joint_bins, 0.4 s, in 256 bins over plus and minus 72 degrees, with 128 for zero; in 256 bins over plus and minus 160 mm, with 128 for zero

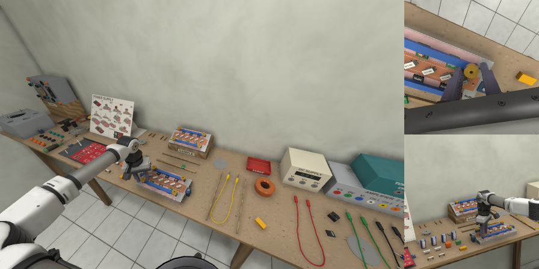R joints -68 94 96 101 88 83 148, 727 158 59, 1 0 -100, 1 100 0, 32. Torso joints 605. Base. Camera 255 -22 632, 78 -21 -59, -25 -97 0

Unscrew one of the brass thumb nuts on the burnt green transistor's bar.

128 128 128 128 128 128 129 0 128 128 128 128
